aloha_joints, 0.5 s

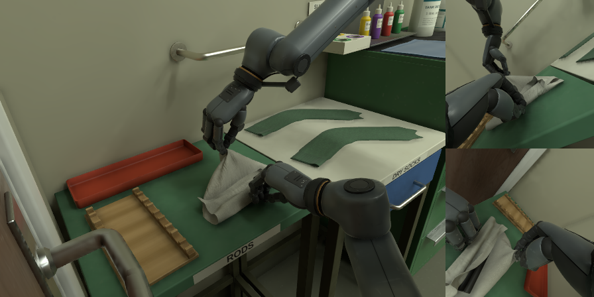R joints 97 40 -107 100 86 -21 0, 571 75 104, 19 -3 -98, 16 99 0, 0, tips 18 49 119, 25 59 125, 6 56 124, -13 52 121. L joints -9 30 -53 112 -65 -53 88, 460 68 19, 61 0 -80, -80 0 -61, 0, tips 16 -42 123, 24 -53 125, 6 -51 124, -13 -51 121. Torso joints 625. Camera 125 480 425, 66 -58 -48, -69 -72 -7
[-0.152, 0.528, -0.921, 1.949, -1.138, -0.925, 1.533, 0.00, 0.016, -0.042, 0.123, 0.024, -0.053, 0.125, 0.006, -0.051, 0.124, -0.013, -0.051, 0.121, 1.701, 0.694, -1.868, 1.751, 1.500, -0.361, 0.007, 0.00, 0.018, 0.049, 0.119, 0.025, 0.059, 0.125, 0.006, 0.056, 0.124, -0.013, 0.052, 0.121, 0.625]

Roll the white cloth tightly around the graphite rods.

[-0.152, 0.529, -0.921, 1.949, -1.139, -0.926, 1.533, 0.00, 0.016, -0.044, 0.122, 0.024, -0.050, 0.124, 0.006, -0.051, 0.124, -0.013, -0.052, 0.121, 1.702, 0.713, -1.849, 1.784, 1.545, -0.378, -0.009, 0.00, 0.021, 0.070, 0.107, 0.023, 0.039, 0.115, 0.006, 0.047, 0.119, -0.013, 0.052, 0.121, 0.625]
